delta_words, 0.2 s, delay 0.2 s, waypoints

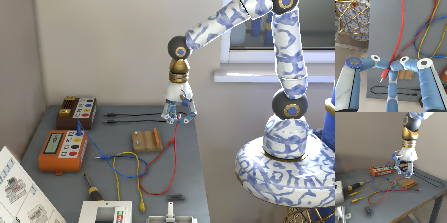R 34 685 1321, -2 100 0, -96 -2 29, 3, tips 0 -13 132, 6 4 130, -6 8 130. Base. Camera 833, 0 44 90, 100 -1 0

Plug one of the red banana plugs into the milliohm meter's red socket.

R left 84 up 30 near 66 tipnear 9 cw 16 tipleft 16 close 3t500513490i488492489m513489488
